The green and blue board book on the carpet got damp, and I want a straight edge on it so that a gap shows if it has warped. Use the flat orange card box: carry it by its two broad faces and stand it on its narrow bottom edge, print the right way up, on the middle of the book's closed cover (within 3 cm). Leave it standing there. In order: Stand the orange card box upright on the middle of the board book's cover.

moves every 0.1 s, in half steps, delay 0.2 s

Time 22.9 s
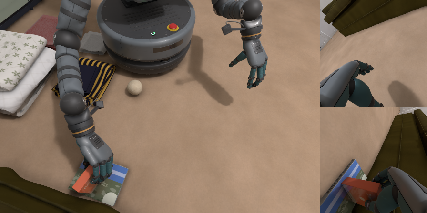C561 R454641268466576445589507456040t515518625i521573626m504573626r487571622l472571610e426600365 L585627354500600500456500590096t515512623i521394624m504394625r487393622l472396602e575606437

R500498502
hold
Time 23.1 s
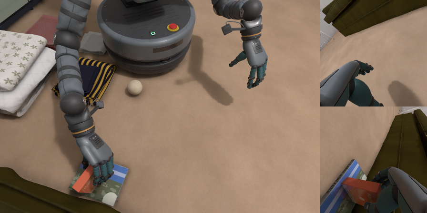C561 R454641268466576445589507456048t515515625i521578626m504578626r487577622l472579610e426600365 L585627354500600500456500590096t515512623i521394624m504394625r487393622l472396602e575606437

hold
hold
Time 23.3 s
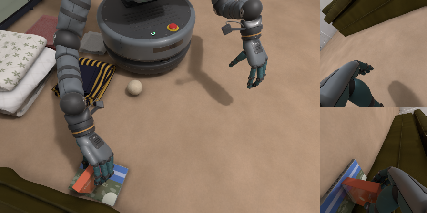C561 R454641268467576445589507456048t515515625i521578626m504579626r487579622l473580610e426600365 L585627354500600500456500590096t515512623i521394624m504394625r487393622l472396602e575606437

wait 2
R500496500
R502494502
R505486508
R507478513
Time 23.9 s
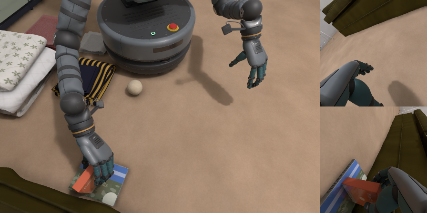C561 R454641268466576445589507456048t515515625i521578626m504579626r487579622l473580610e426600365 L585627354500600500456500590096t515512623i521394624m504394625r487393622l472396602e575606437

R509464517
R512450523
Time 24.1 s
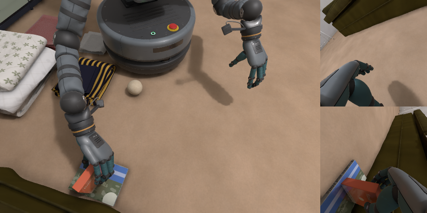C561 R455640269467576445589507456048t515515625i521578626m504579626r487579622l473580610e425600365 L585627354500600500456500590096t515512623i521394624m504394625r487393622l472396602e575606437

R516436527
R518428529e492496501
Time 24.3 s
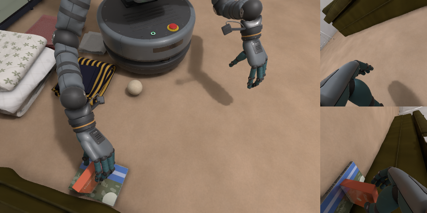C561 R456636271467576444589507456048t515515625i521578626m504579626r487579622l473580610e424600366 L585627354500600500456500590096t515512623i521394624m504394625r487393622l472396602e575606437

R516426527e496494494
R514430523e495490490
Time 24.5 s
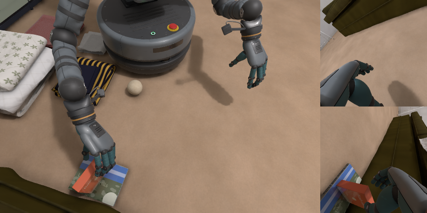C561 R458629274467576444589507456048t515515625i521578626m504579626r487579622l473580610e423599367 L585627354500600500456500590096t515512623i521394624m504394625r487393622l472396602e575606437

R512436519
R509448517
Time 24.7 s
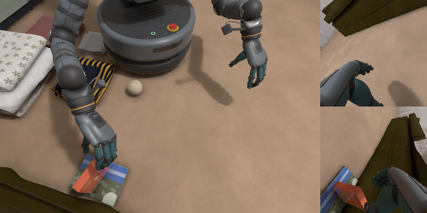C561 R459621277467576444589507456048t515515625i521578626m504579626r487579622l473580610e422599367 L585627354500600500456500590096t515512623i521394624m504394625r487393622l472396602e575606437

R505470510
R502490504
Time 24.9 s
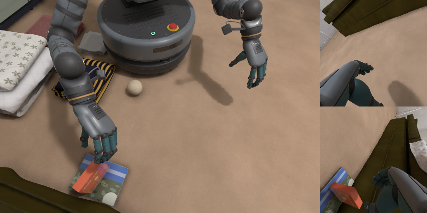C561 R461614279466576444589507456048t515515625i521578626m504579626r487579622l473580610e421597365 L585627354500600500456500590096t515512623i521394624m504394625r487393622l472396602e575606437

hold
hold
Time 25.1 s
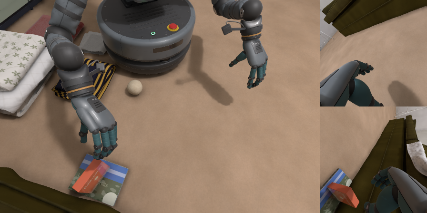C561 R461611280466576444589507456048t515515625i521578626m504579626r487579622l473580610e421596364 L585627354500600500456500590096t515512623i521394624m504394625r487393622l472396602e575606437

hold
hold
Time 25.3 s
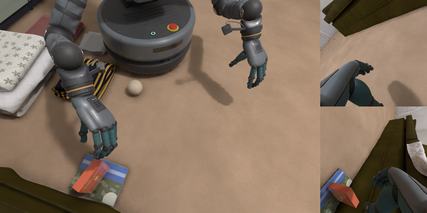C561 R461611280466576445589507455048t515515625i521578626m504579626r487579622l473580610e421596364 L585627354500600500456500590096t515512623i521394624m504394625r487393622l472396602e575606437

hold
hold
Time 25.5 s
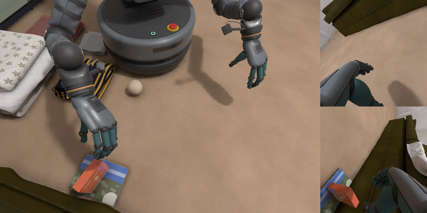C561 R461611280466576445589507456048t515515625i521578626m504579626r487579622l473580610e421596364 L585627354500600500456500590096t515512623i521394624m504394625r487393622l472396602e575606437

hold
hold
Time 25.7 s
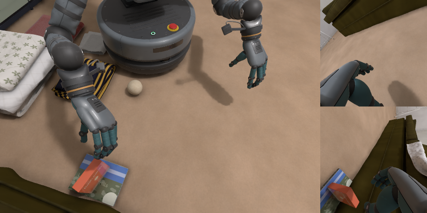C561 R461611280466576445589507456048t515515625i521578626m504579626r487579622l473580610e421596364 L585627354500600500456500590096t515512623i521394624m504394625r487393622l472396602e575606437

hold
hold
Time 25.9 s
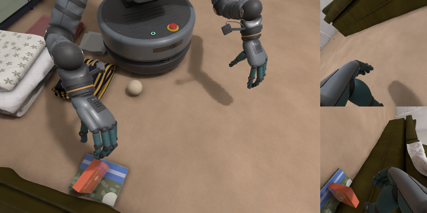C561 R461611280466576445589507456048t515515625i521578626m504579626r487579622l473580610e421596364 L585627354500600500456500590096t515512623i521394624m504394625r487393622l472396602e575606437

done
